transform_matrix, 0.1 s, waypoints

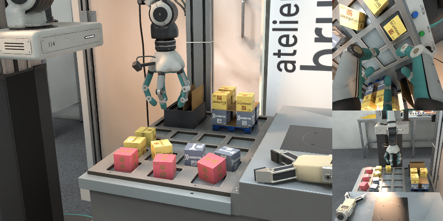R 460 91 128, 2 1 -100, -11 99 1, 68, tips 0 -42 146, 40 -13 146, 25 34 146, -25 34 147, -40 -13 147. Base. Camera 978 -974 446, -43 86 -28, 90 43 -4
matrix: -0.994 -0.108 0.017 0.460 -0.108 0.994 0.008 0.091 -0.018 0.006 -1.000 0.128; gripper: 0.068; thumb: 0.000 -0.042 0.146; index: 0.040 -0.013 0.146; middle: 0.025 0.034 0.146; ring: -0.025 0.034 0.147; little: -0.040 -0.013 0.147
base: 0.000 0.000 0.000

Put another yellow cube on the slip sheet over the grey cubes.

matrix: -0.999 -0.046 0.020 0.425 -0.046 0.999 0.002 0.059 -0.020 0.001 -1.000 0.110; thumb: 0.000 -0.043 0.147; index: 0.039 -0.013 0.146; middle: 0.024 0.033 0.146
